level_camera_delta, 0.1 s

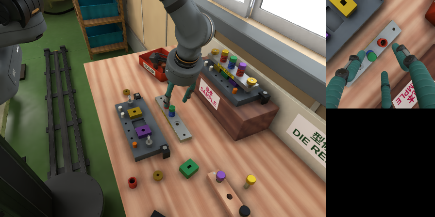R 42 482 544, -11 95 29, -36 -31 88, 66. Base. Camera 580, 1 70 71, 100 -1 0

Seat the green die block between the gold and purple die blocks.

R509500446500492501500 B500500500
